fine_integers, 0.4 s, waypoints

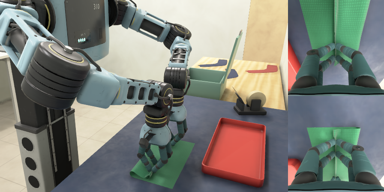R 384 -85 27, -1 0 -100, -100 -1 1, 0, tips 19 -7 130, 19 7 131, -19 5 132, -19 -9 131. L 384 77 27, -1 1 -100, -100 0 1, 0, tips 18 5 131, 19 -9 131, -19 -8 131, -19 6 131. Base. Camera 623 -688 485, -39 85 -35, 91 42 1
38431,-8490,2705,22225,-22089,-68,0,1884,-720,13045,1857,673,13140,-1857,510,13163,-1857,-856,13131,38423,7665,2749,22235,-22188,-123,0,1847,508,13092,1857,-862,13096,-1857,-780,13136,-1857,588,13132,0,0,0

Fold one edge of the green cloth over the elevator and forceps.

38564,-8521,2617,22235,-22124,-29,0,1854,2444,10802,1857,-3736,9137,-1857,-3825,9013,-1857,3544,9221,38557,7710,2581,22265,-22202,-78,0,1862,-2713,10718,1857,3549,9218,-1857,3648,9170,-1857,-3762,9059,-13,8,-1
